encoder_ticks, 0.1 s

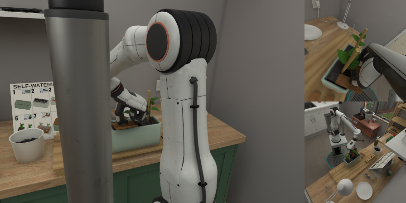R joints -32 4 111 -65 82 96, 555 138 165, 15 6 -99, 36 -93 0, 13, tips 25 43 155, 25 91 157, 9 63 90, -14 60 80, -31 59 73. Torso joints 527. Base. Camera -253 102 579, 93 -6 -35, -5 -100 5
1689,2096,3307,1312,2983,3144,13,25,43,155,25,91,157,9,63,90,-14,60,80,-31,59,73,527,0,0,2048

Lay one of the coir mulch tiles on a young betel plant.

1688,2100,3317,1313,2967,3163,0,25,48,152,25,87,155,9,64,89,-15,61,79,-30,59,72,527,0,0,2048
